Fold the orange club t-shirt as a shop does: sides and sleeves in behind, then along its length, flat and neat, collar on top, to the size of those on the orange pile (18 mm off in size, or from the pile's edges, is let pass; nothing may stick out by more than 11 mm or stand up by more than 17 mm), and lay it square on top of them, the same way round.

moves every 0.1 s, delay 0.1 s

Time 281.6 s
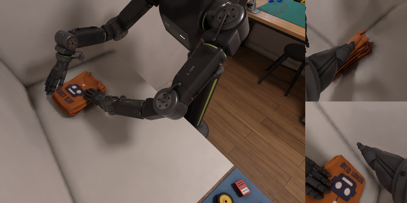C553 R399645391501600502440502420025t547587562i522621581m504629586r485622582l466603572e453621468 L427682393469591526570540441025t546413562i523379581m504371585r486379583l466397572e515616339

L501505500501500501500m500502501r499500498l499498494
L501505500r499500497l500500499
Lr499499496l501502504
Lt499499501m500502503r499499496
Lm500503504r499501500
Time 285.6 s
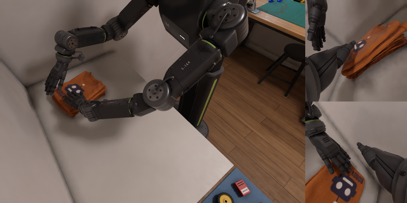C553 R399645391501600502440502420025t547587562i522621581m504629586r485622582l466603572e453621468 L410672378469592526570540441025t548413562i523380582m504371586r485378582l466396570e506611345

Lt496498500
Lt499500500
Lt501501500
Lt499500500
Lt497499500
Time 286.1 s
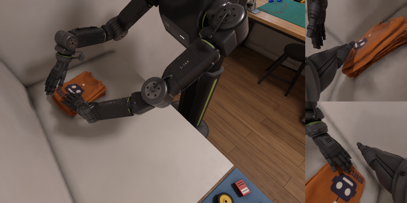C553 R399645391501600502440502420025t547587562i522621581m504629586r485622582l466603572e453621468 L409673378469592526570540441025t547413562i523380582m504371586r485378582l466396570e505611348

Lt501500500
Lt501500500
L502498500t502501500
hold
hold
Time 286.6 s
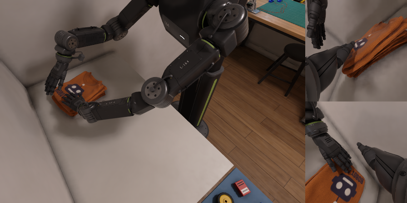C553 R399645391501600502440502420025t547587562i522621581m504629586r485622582l466603572e453621468 L409673377469592526570540441024t546412562i523380582m504371586r485378582l466396570e505611348

hold
L502500500
L503502501
L503506503
L504510504500500499500
L504513504
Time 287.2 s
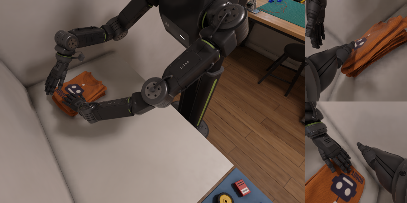C553 R399645391501600502440502420025t547587562i522621581m504629586r485622582l466603572e453621468 L409674378469592526570540441025t546413562i523380582m504371586r485378582l466396570e505612348

L503513503
L502514502
L503514501
L503511501
L503507501
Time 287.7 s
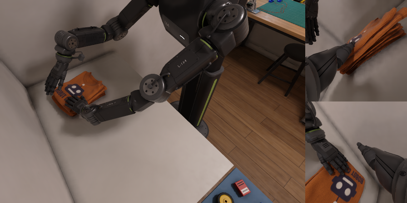C553 R399645391501600502440502420025t547587562i522621581m504629586r485622582l466603572e453621468 L410680379470592526570540441025t546413562i523380582m504371586r485378582l466396570e503614355

L503503501
L503501500
hold
hold
hold
hold
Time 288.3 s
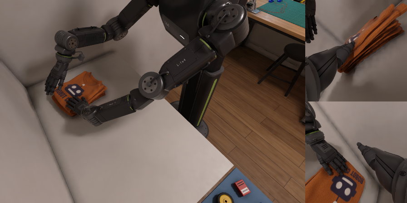C553 R399645391501600502440502420025t547587562i522621581m504629586r485622582l466603572e453621468 L410682379470592526570540441025t546413562i523379581m504371585r485378582l466395570e502614358

L503499500
L504499499
L505499497
L507499496t501500500
L508499495
L509499495i500501501
L508499495
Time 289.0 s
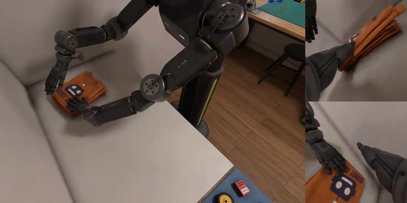C553 R399645391501600502440502420025t547587562i522621581m504629586r485622582l466603572e453621468 L411682378470592525570540441025t547413562i523379581m504371585r485378582l466395570e504615355

L506499497r500501500
L505499497m500501501
Lt499500500l500501501
hold
L502499500r501500501l501502501
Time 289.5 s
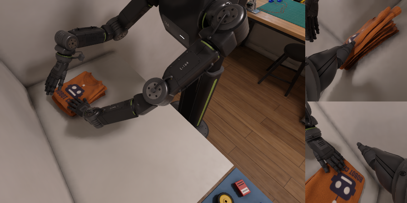C553 R399645391501600502440502420025t547587562i522621581m504629586r485622582l466603572e453621468 L413682376470592526570540441025t547413562i523379581m504371585r485378581l466396570e506615352

Lr501501501l501502501
Li499502502
Lm499501502r500501501l500501501
Ll500500501
Li500501501
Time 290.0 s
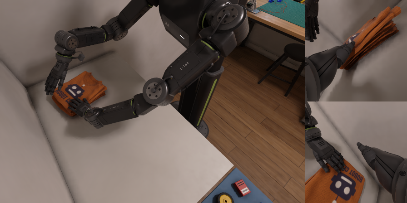C553 R399645391501600502440502420025t547587562i522621581m504629586r485622582l466603572e453621468 L413682376470592526570540441025t546413562i522380581m504371585r486379582l467398571e506615352

Lm500501500r500500501l500501501
L502501500m500500499l500500501
L502503501500500501500
L502504501501500501500m500500499r500500499
L502504501501500501500m500500499r500501500l499500500
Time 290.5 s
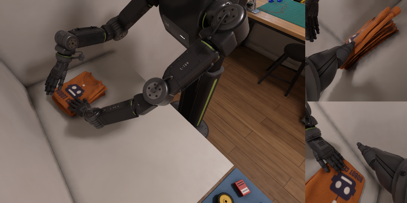C553 R399645391501600502440502420025t547587562i522621581m504629586r485622582l466603572e453621468 L413682376469592526570540441024t546413562i522380581m503371586r485378582l467397572e506615352

L501505501501500501500i501501502m500500498r499500500l500501500
Lm500500498
L502504501m500500498r500501501l500500499
Lt501500501m500500497
Lm500499496
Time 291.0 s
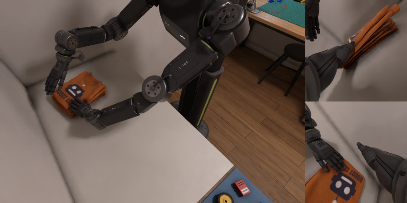C553 R400645391501600502440502420025t547587562i522621581m504629586r485622582l466603572e453621468 L413683376467590528569543442025t546413562i522378580m504370585r485377581l467397571e504616356

Li501503503m500499496r500502502l500501501
Lm500501500
Lm500502502l500501502
Li500504504m500502504
Lm500499501r500503503
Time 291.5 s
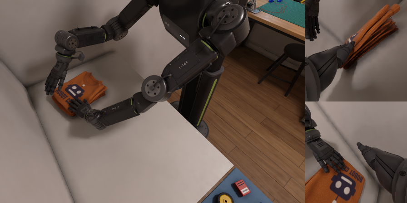C553 R399645391501600502440502420025t547587562i522621581m504629586r485622582l466603572e453621468 L413684376467590528569543442026t547412562i523378580m504370582r485377580l466396570e504616356

Lm500500502
Lm500503504r500503503
Li500504505m500504505
Lm500504505r500503504
Ll500502502
Li500505505
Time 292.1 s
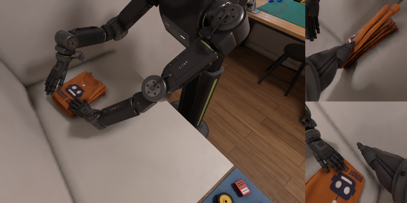C553 R400645391501600502440502420025t547587562i522621581m504629586r485622582l466603572e453621468 L413683376467590528569543442025t547413562i523379581m504370585r485378581l467397571e504616356

Lt500501501m500503504
Ll500501501
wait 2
Lm500503503
hold
Lm500503502l499500500
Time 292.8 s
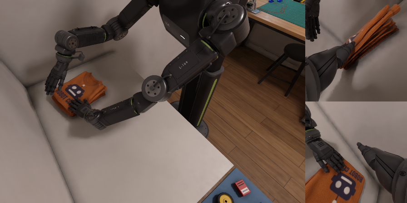C553 R400645391501600502440502420025t547587562i522621581m504629586r485622582l466603572e453620468 L412683376467590528569544442025t547413563i522380581m504371586r485379582l467397572e504616356

hold
L502501500
L502497500l500500501
L502492500t500500499r500502502
L503486499i500503504
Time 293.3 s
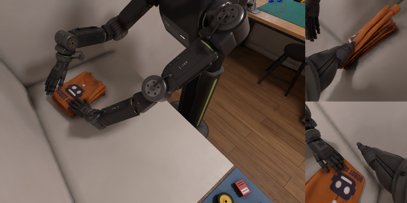C553 R399645391501600502440502420025t547587562i522621581m504629586r485622582l466603572e453621468 L412683376467590528569543442025t547413563i522380581m504371585r485379582l466397571e504616356

R501499500 L504480499499500499500l501500500
L505474498499500499500t499499500r500499500l500499499
L509473496i500499499m500499499r500498499
L515477494500500499500i500497497r500499498
L520481490500500499500t501500500m500498499l500500499
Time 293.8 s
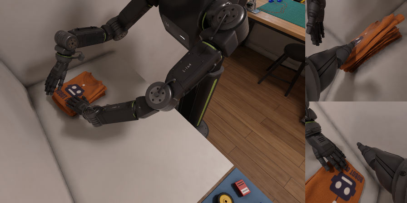C553 R399645391501600502440502420025t547587562i522621581m504629586r485622582l466603572e453621468 L413676375468591526570541441022t546413562i522383585m504374587r485379583l466396571e509614344

L524486488t501500500i500498498m500499499r500500499
L526489487i500498498m500499499r500501500
L528493487r500501500l500499499
L528495488t501500500r500497496
L528497488l500499499
